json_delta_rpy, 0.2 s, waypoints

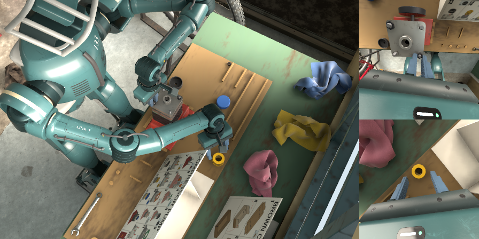R 570 46 88, 22 -14 -97, -52 -86 0, 58. L 314 51 233, 2 0 -100, -20 -98 0, 12. Base. Camera 750 -527 1696, -20 35 -91, 87 48 -1

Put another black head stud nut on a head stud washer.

{"right": {"position": {"x": 0.4, "y": 0.2, "z": -0.6}}, "left": {"position": {"x": 0.9, "y": -0.8, "z": -5.0}, "rotation": {"roll": 0.3, "pitch": 1.1, "yaw": -3.5}, "grip": 0.00}}
